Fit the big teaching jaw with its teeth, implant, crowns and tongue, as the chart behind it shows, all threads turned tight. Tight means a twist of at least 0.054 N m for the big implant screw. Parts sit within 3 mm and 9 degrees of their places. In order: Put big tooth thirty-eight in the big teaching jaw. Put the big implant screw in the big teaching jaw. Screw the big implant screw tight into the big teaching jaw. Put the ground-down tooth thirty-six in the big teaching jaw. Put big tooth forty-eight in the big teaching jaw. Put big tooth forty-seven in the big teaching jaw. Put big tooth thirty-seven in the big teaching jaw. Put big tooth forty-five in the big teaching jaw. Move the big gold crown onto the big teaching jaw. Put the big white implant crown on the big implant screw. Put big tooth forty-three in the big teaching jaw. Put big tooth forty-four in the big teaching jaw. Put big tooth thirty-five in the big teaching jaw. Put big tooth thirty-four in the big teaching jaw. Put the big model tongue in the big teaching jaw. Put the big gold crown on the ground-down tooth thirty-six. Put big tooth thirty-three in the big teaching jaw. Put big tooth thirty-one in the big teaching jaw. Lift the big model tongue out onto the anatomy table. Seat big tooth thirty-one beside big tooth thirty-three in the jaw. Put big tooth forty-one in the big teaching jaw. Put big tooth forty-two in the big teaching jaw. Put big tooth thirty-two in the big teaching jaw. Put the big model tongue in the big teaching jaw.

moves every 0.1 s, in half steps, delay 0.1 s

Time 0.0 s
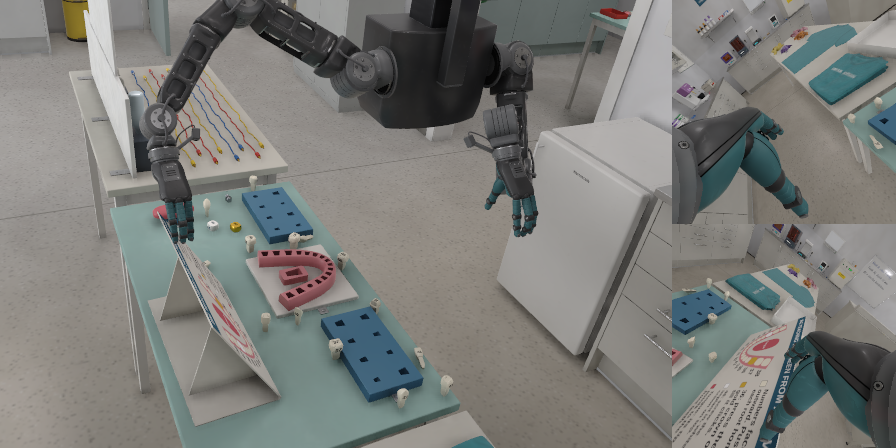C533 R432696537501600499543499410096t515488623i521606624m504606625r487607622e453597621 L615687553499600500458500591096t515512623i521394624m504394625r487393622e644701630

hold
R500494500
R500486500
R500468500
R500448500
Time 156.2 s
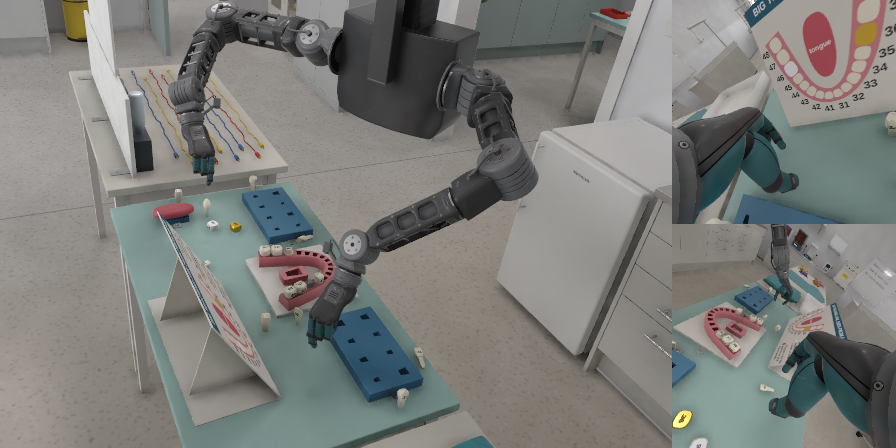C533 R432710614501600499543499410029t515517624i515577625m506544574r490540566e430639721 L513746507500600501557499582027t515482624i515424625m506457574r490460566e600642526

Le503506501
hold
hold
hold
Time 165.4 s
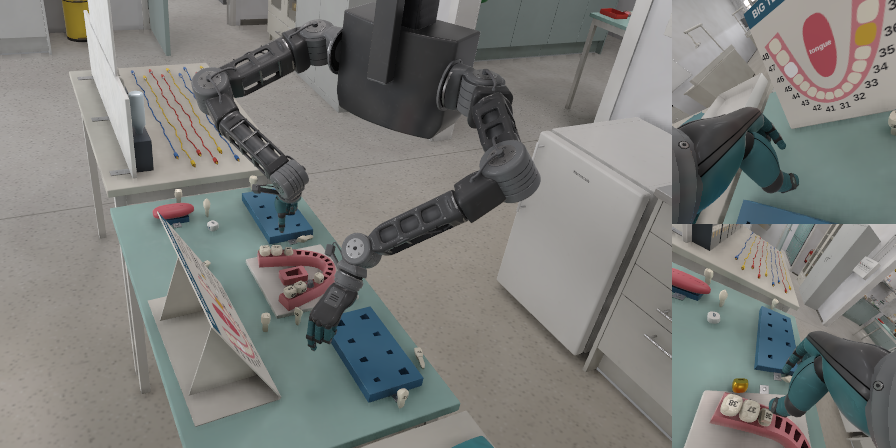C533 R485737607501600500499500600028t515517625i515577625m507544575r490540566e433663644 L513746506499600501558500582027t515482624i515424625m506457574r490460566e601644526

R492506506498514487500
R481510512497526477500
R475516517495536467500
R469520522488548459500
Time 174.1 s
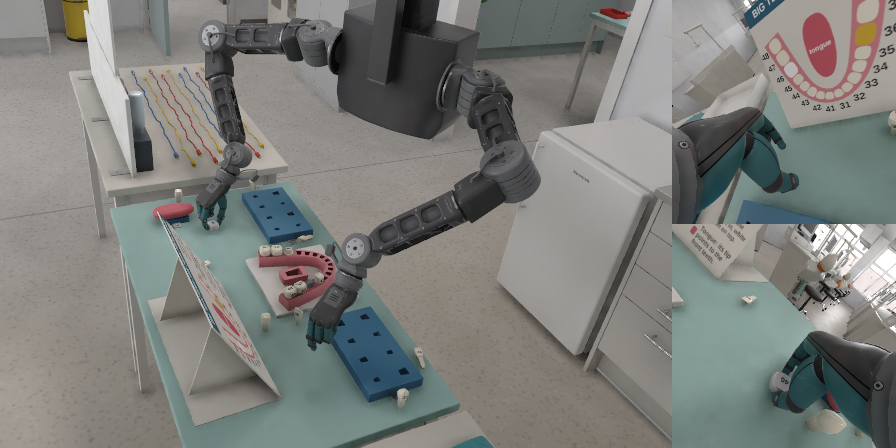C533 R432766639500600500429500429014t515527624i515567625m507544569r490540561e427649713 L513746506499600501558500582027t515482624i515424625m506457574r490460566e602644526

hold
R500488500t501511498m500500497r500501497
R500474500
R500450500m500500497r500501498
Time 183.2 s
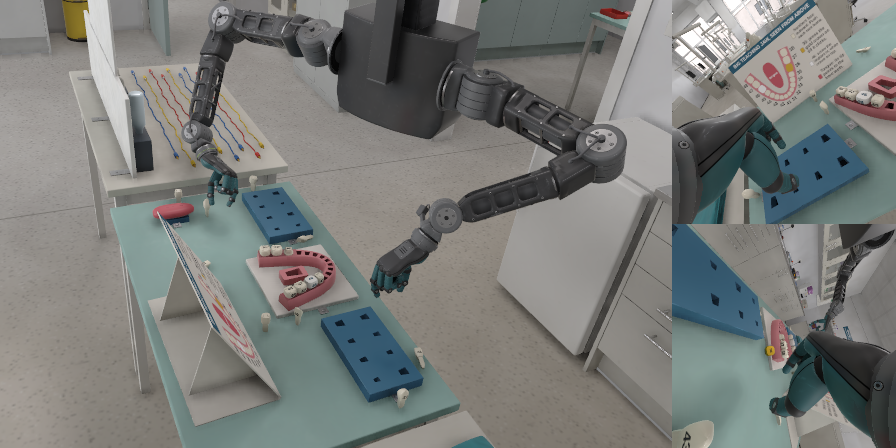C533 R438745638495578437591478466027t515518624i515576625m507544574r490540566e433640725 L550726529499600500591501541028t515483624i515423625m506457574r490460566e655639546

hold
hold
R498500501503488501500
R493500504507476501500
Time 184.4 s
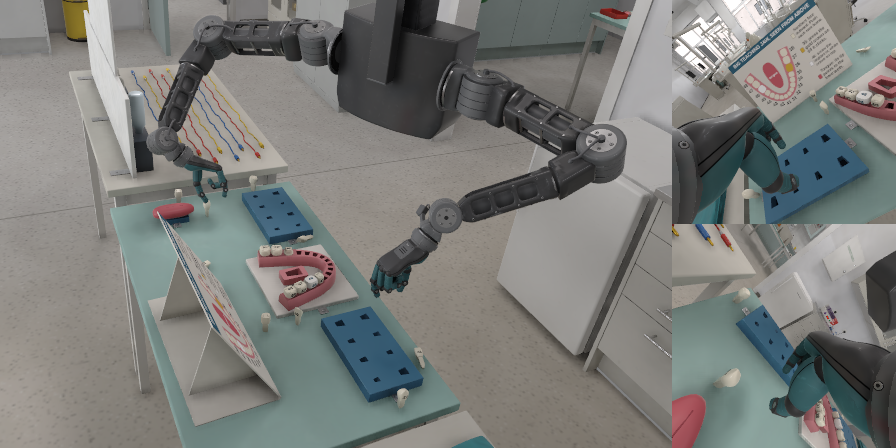C533 R432745646529593477582488557027t515518624i515576625m507544574r490540566e423647704 L550726529499600500591501541028t515483624i515423625m506457574r490460566e655639546

R487496513511420521500e486500451
R490496516509418522500e489492461
R490496516505418524500
R490498516503420523500
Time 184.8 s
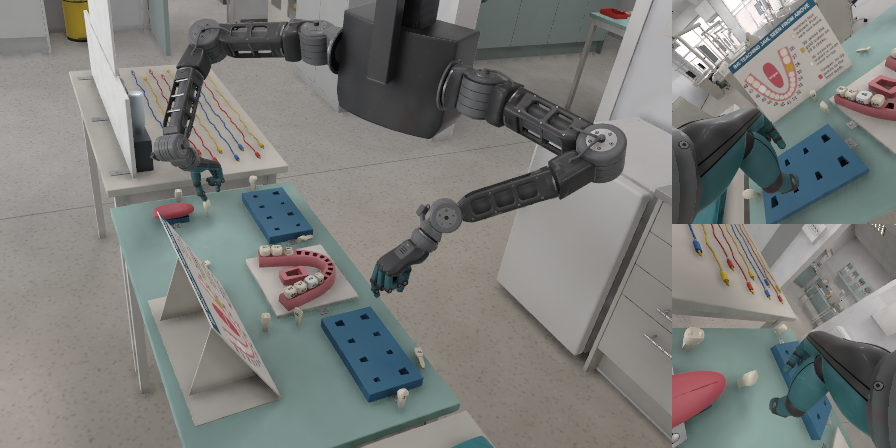C533 R429744649523597497545493589027t515518624i515576625m507544574r490540566e422647698 L550726529499600500591501541028t515483624i515423625m506457574r490460566e654639546

R491498518497422521500
R491500518495424521500
R493508517494434519500
R496520513494446514500t500504500i500496500
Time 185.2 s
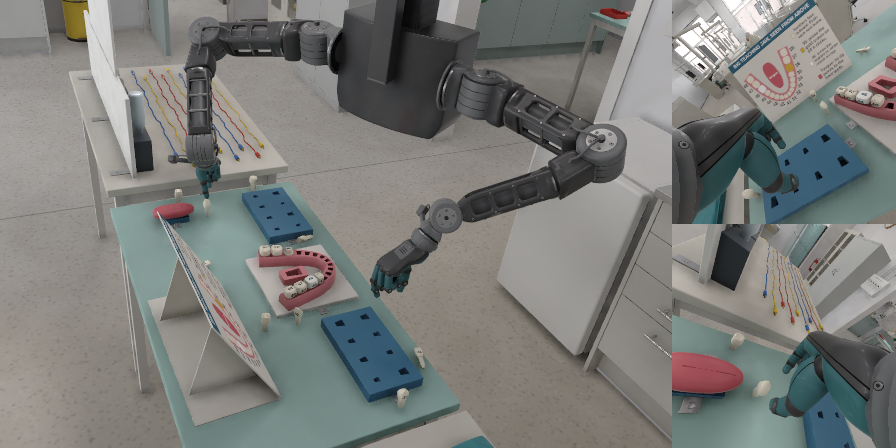C533 R426744653506600502491498600027t515518624i515576625m507544574r490540566e421645698 L550726529499600500591501541028t515483624i515423625m506457574r490460566e654639546

R498536510496466509500i501496500r500500499
R498548505497484504500i500497500r500501500
R498552501498494501500t500503500i500497500
R498548501t500499500i500501500r500500501e496516470
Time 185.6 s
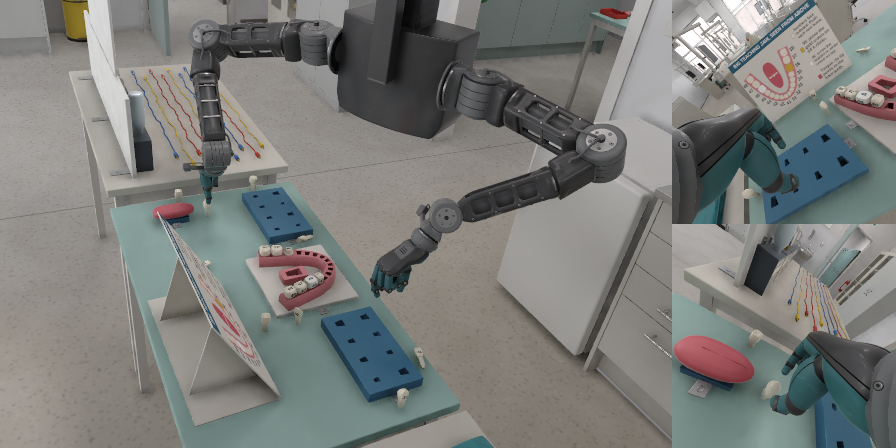C533 R425754655501600500470500595021t515522624i515572625m507544574r490541566e422648697 L550726529499600500591501541028t515483624i515423625m506457574r490460566e654639546

R500536500t500504500i500496500r500500499
R500522500t500504500r500499500
hold
Rt500504500i500496500
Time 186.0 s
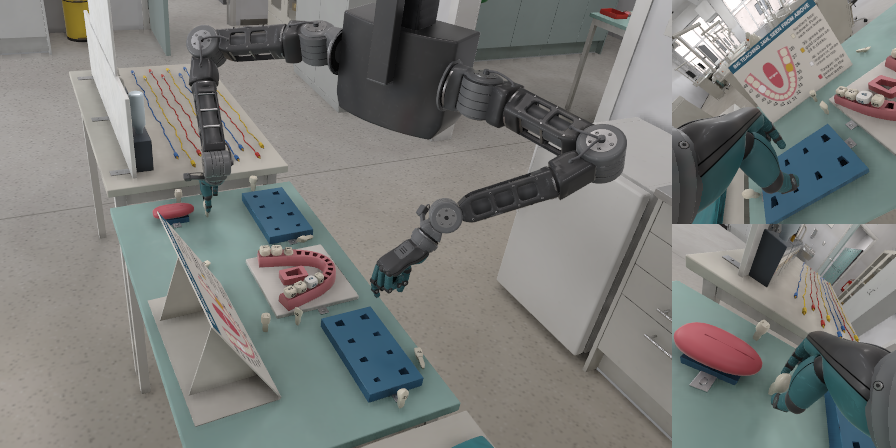C533 R425759655501600500470500595016t515525624i515568625m507544574r490540566e421650694 L550726529499600500591501541028t515483624i515423625m506457574r490460566e655639546

Rt500504500i500496500
Rt500504500i500496500
Rt500504500i500496500
Rt500504500i500496500
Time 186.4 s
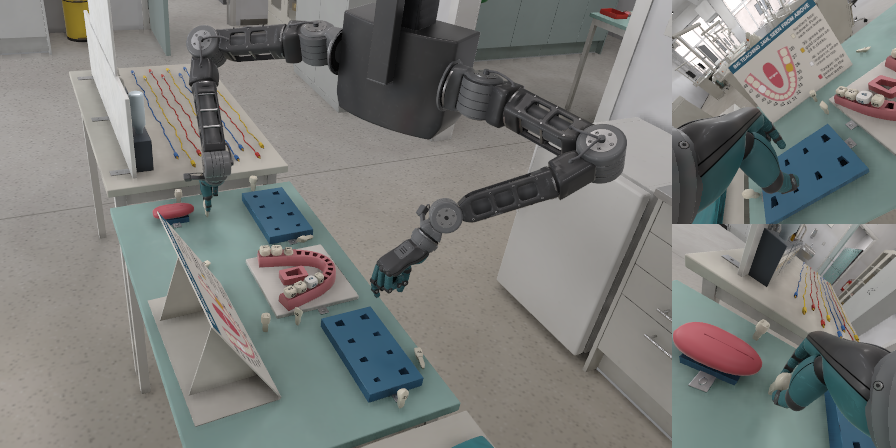C533 R425759655501600500470501595010t515530625i515564625m507544574r490540566e421650694 L550726529499600500591501541028t515483624i515423625m506457574r490460566e655639546

Rt500501500i500498500
Rt500505498i501495498m500500499r500501499
Rt501510497i502491497m500500497r500500497
Rt501511497i502490497
Rt501511497i501490497m500500497r500500497
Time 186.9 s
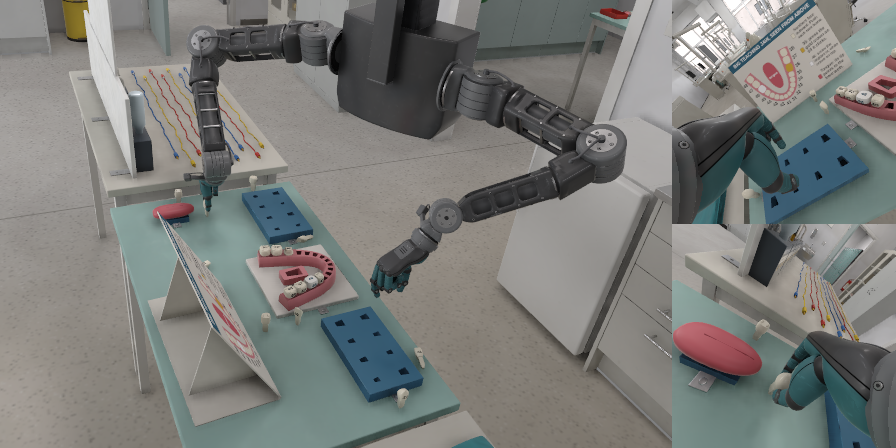C533 R425759655501600500470501595008t515531624i516563625m507544572r490540564e421650694 L550726529499600500591501541028t515483624i515423625m506457574r490460566e655639546

Rm500500497r500500497
Rm500500497r500500497
Rm500500497r500500497
R500498500
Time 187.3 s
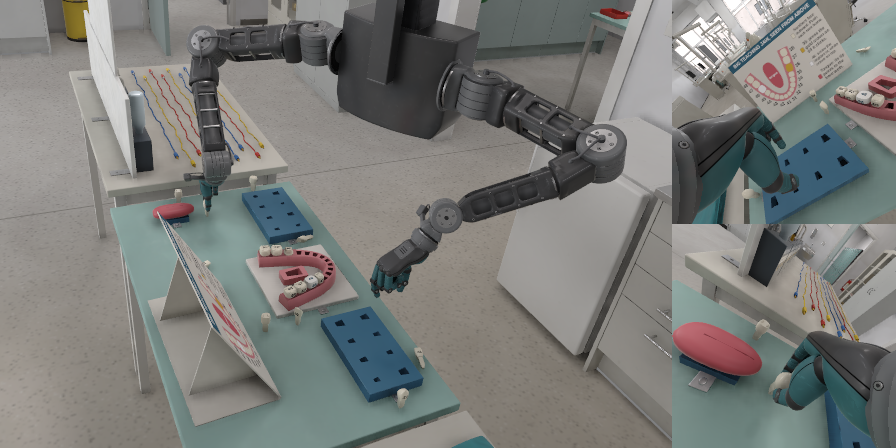C533 R425759655501600500470501595008t515531624i515563625m507544568r490540561e421650694 L550726529499600500591501541028t515483624i515423625m506457574r490460566e655639546

R500488500m500500497r500501497
R500474500
R500452500m500500497r500501498
R501434497501502502500
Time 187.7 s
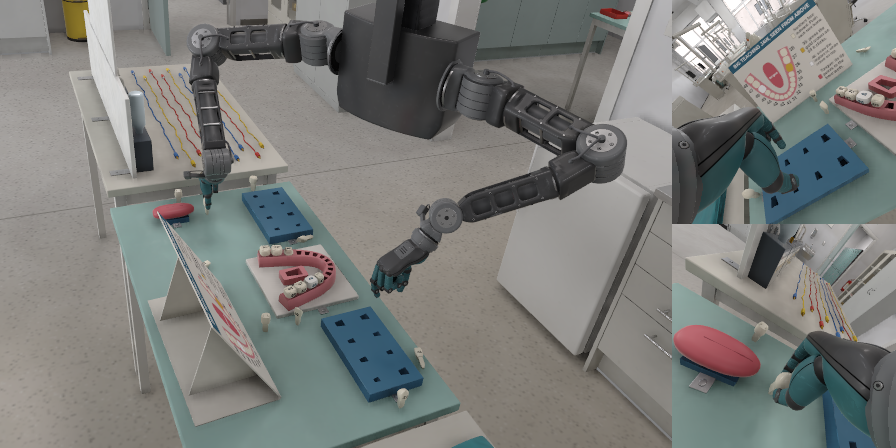C533 R425755655501600500470501595008t515531624i515563625m507544565r490541557e422648697 L550726529499600500591501541028t515483624i515423625m506457574r490460566e655639546

R511424490501508502500m500501498r500501499
R527426478500518500500
R553444458500536500500
R572466439500552500500e486500437
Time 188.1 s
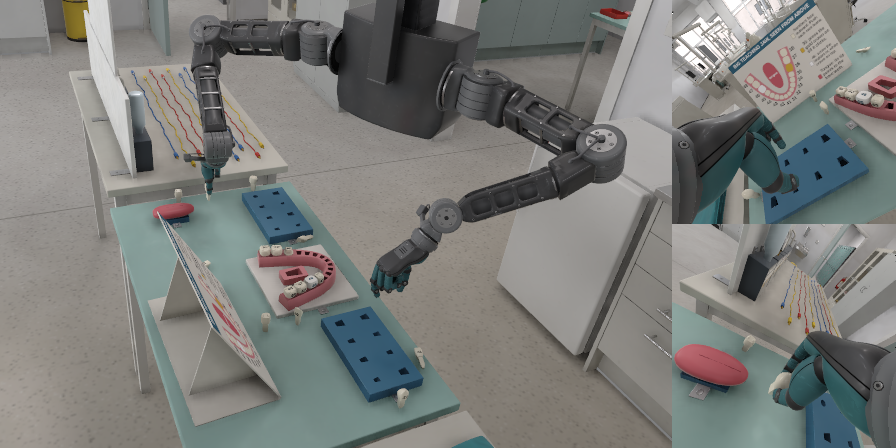C533 R429740652500600499479501598008t515531624i515563625m507545563r490542556e422644699 L550726529499600500591501541028t515483624i515423625m506457574r490460566e655639546

R588486426502562499500e486512420
R596496420500568500500e493522419
R604502418499574498500e498526425
R609502414499578498500e502526429
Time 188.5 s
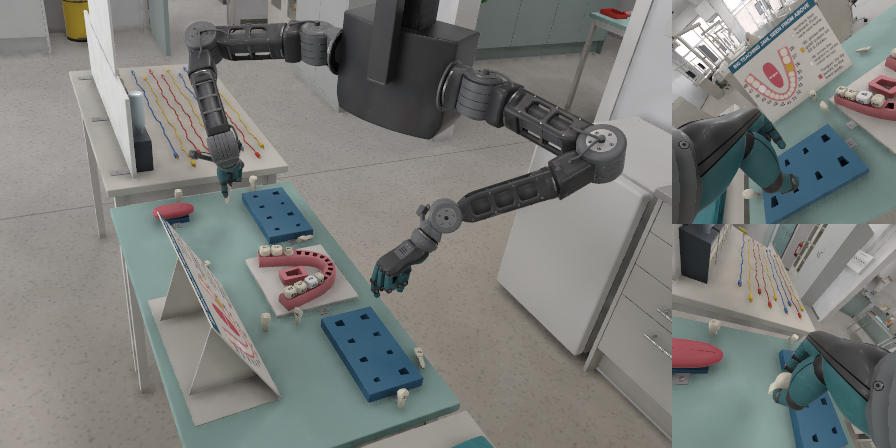C533 R448737637499600500524501597008t515531624i515563625m507545563r490542556e420648683 L550726529499600500591501541028t515483624i515423625m506457574r490460566e654639546

R610502411499578498500e506530436
R610502411499578498500e509528442
R607502415499576498500
R603500416499574498500
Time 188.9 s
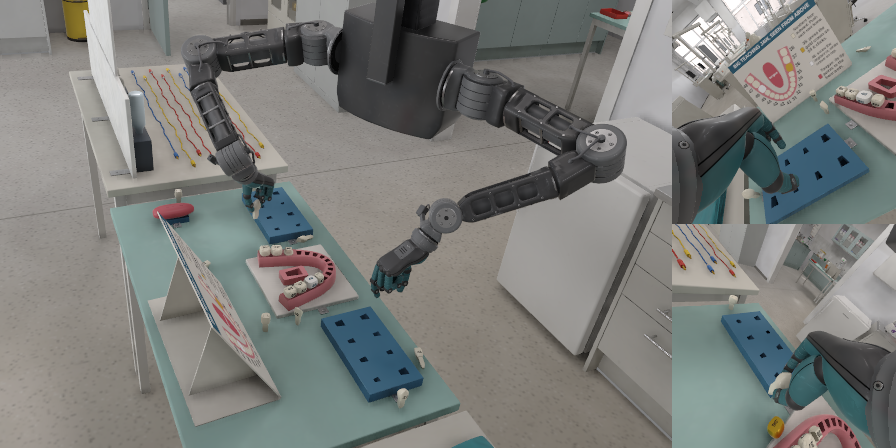C533 R471737619499600500572500569008t515531624i515563625m507545563r490542556e422654670 L550726529499600500591501541028t515483624i515423625m506457574r490460566e654639546

R605502416497574499500
R606502413497576499500
R605502416497576499500
R602502417497572499500e519516448
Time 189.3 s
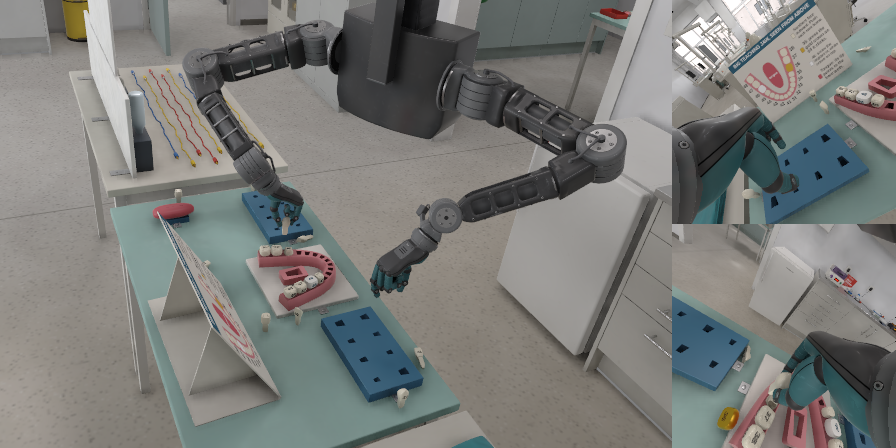C533 R493737601499600501597501522008t515531624i515563625m507545563r490542556e425659661 L550726529499600500591501541028t515483624i515423625m506457574r490460566e654639546

R602502417497570499500e523512439
R597506422496568497500e528514436
R580518437496556497500
R558530455497540499500
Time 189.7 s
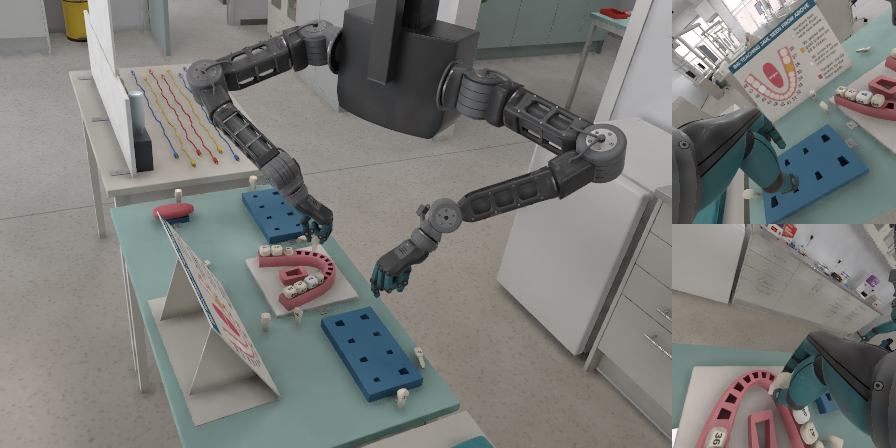C533 R513738585499600501596501473008t515531624i515563625m507545563r490542556e430662648 L550726529499600500591501541028t515483624i515423625m506457574r490460566e654639546

R532536475497522499500
R513538491497510499500
R502530499
R500522500
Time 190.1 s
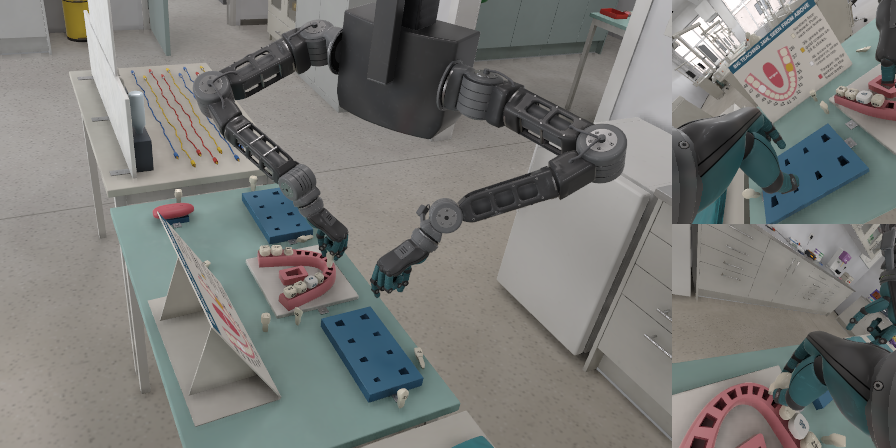C533 R519745581500600500592501460008t515531624i515563625m507545563r490542556e434667645 L550726529499600500591501541028t515483624i515423625m506457574r490460566e654639546

hold
hold
hold
R499500498
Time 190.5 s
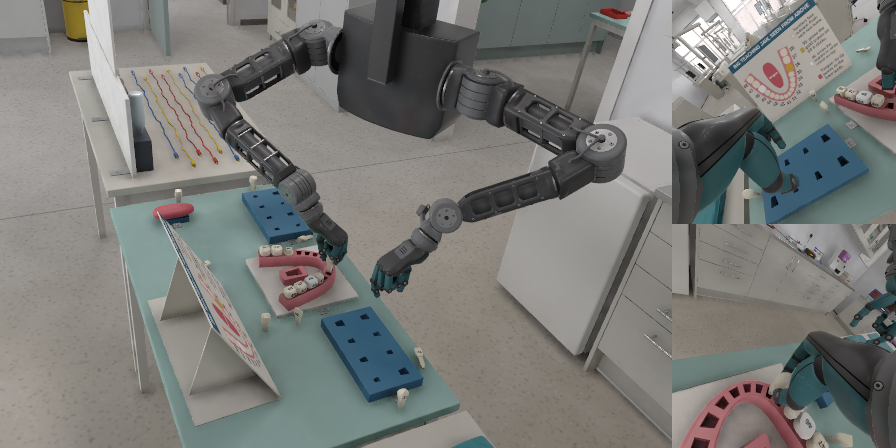C533 R519747581500600500592500460008t515531624i515563625m507545563r490542556e434667645 L550726529499600500591501541028t515483624i515423625m506457574r490460566e654639546

R499504498502500504500
R500506496503500505500
R501508497
R500510500
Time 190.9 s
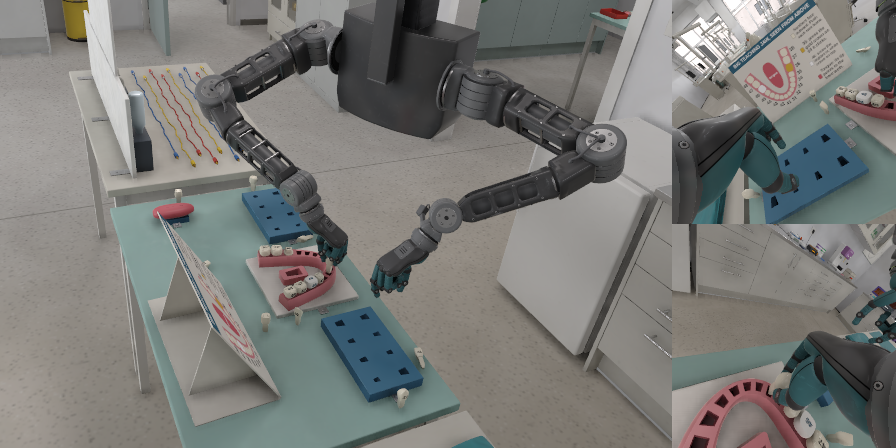C533 R519748580497600501591503460008t515531624i515563625m507545563r490542556e435668644 L550726529499600500591501541028t515483624i515423625m506457574r490460566e654639546

R498512501
R500510500e502498495
R502510499
R500510500
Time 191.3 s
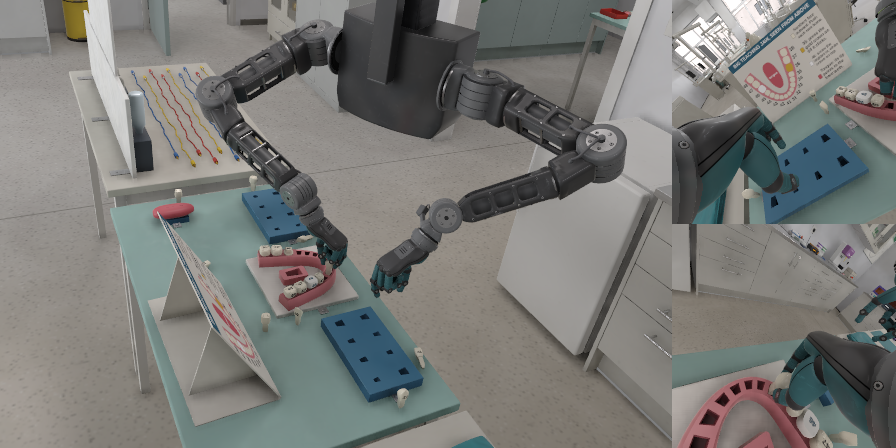C533 R519750580497600501591503460008t515531624i515563625m507545563r490542556e436668643 L550726529499600500591501541028t515483624i515423625m506457574r490460566e654639546

R500510500
R500510500
R500512500
R500512500
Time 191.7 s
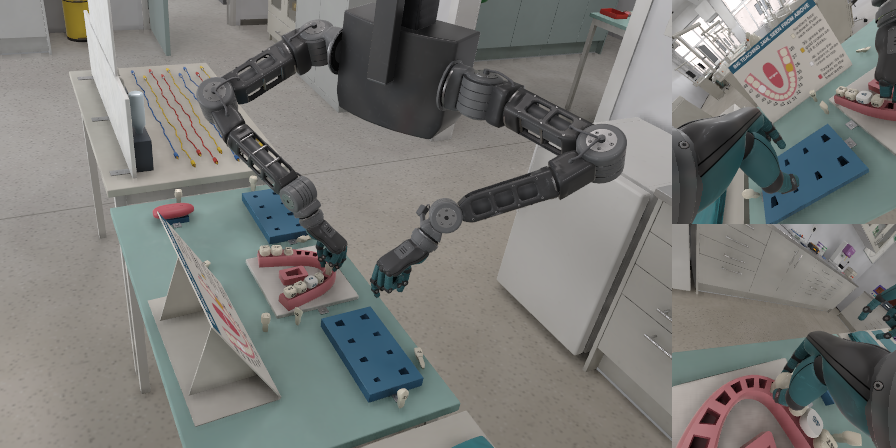C533 R519752580497600501591503460008t515531624i515563625m507545563r490542556e436669643 L550726529499600500591501541028t515483624i515423625m506457574r490460566e654639546

R500510500
R500510500
R500510500
R500510500
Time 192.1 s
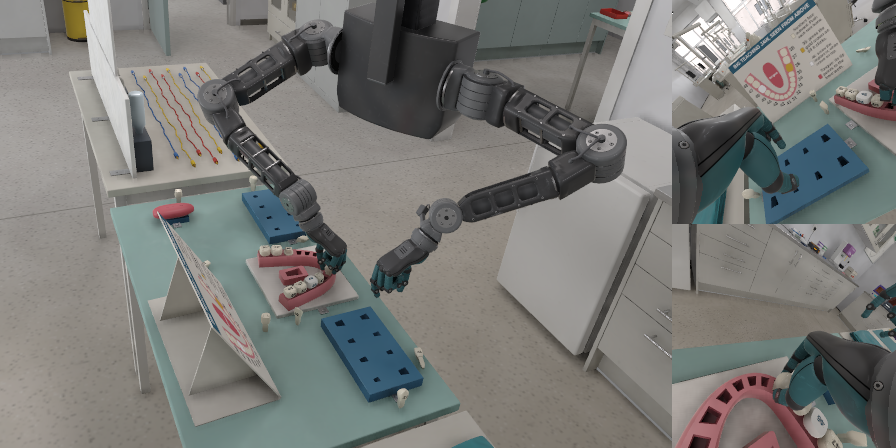C533 R519755580497600501591503460008t515531624i515563625m507545563r490542556e437670643 L550726529499600500591501541028t515483624i515423625m506457574r490460566e654639546

R500510500
R500510500
R500500500
hold
hold
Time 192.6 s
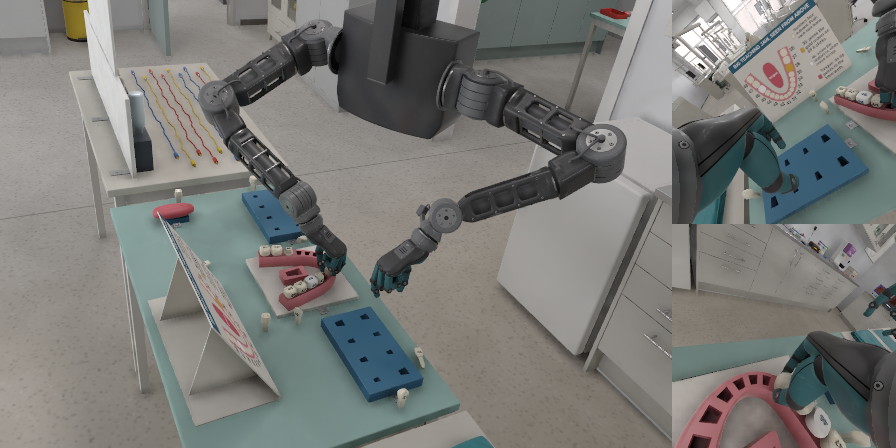C533 R519756580497600501591503460008t515531624i515563625m507545563r490542556e437671643 L550726529499600500591501541028t515483624i515423625m506457574r490460566e654639546

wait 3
Rt501510497r500501499
Rt500505499i500496499r500501500
Rt500499500i500501500r500499500
Rt500498500i500502500r500499501
Rt500496500i500504500
Rt500494500i500506500m500499503r500499503
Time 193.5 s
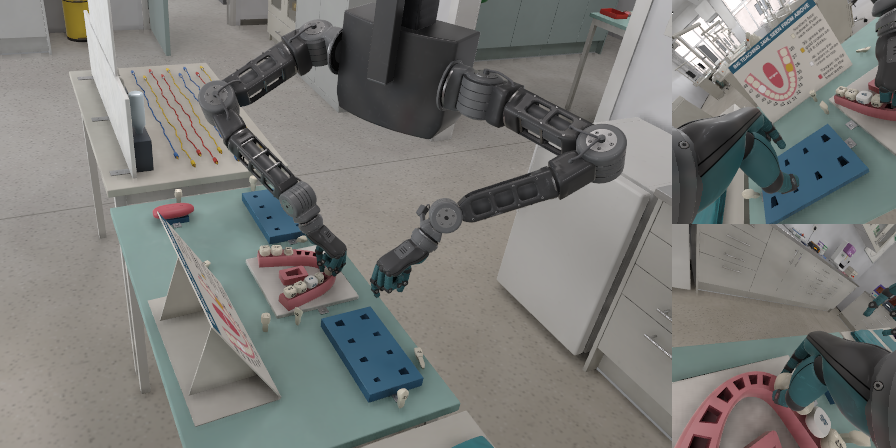C533 R519756580497600501591503460011t515529624i515564625m507545563r490542556e437671643 L550726529499600500591501541028t515483624i515423625m506457574r490460566e654639546

Rm499499506r500499505
Rr500499505
Rm500500506r500499506
R501494502m500499505
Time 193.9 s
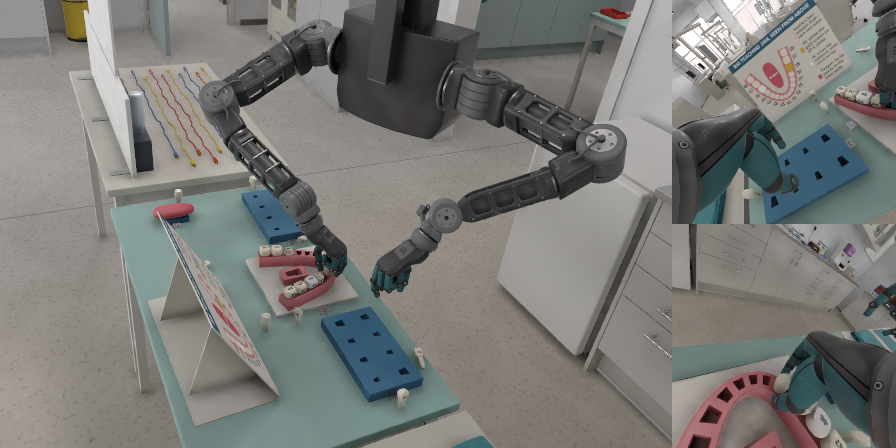C533 R519756580497600501591503460018t515524624i515570625m506544568r490541561e437671643 L550726529499600500591501541028t515483624i515423625m506457574r490460566e655639546

R501484502r500500503
R496466502m500500502
R491446505500498500500t500498500i500502500m500500502r500500501
R478442518496494497500t500494500i500506500
